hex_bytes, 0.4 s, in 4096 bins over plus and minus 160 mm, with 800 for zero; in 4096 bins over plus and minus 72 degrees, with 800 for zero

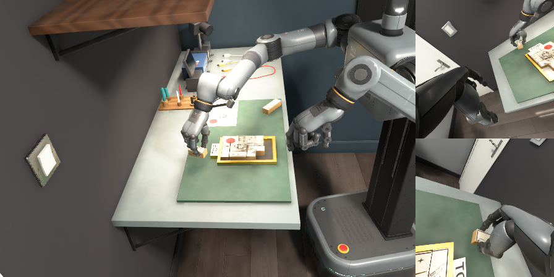R -115 742 935, 0 100 1, -68 1 -74, 12, tips 15 26 123, 25 64 125, 6 44 68, -13 41 60. L 190 577 699, 1 100 0, 99 -1 12, 46, tips 17 -4 124, 27 -89 125, 6 -43 75, -13 -40 66. Camera 827, -7 60 80, 99 12 0

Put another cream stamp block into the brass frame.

BB54ED7A57FE7FA6DAFFF8008008008008008008008017D57FE8117E1800800800800800800858800800800800800800800800800800800800
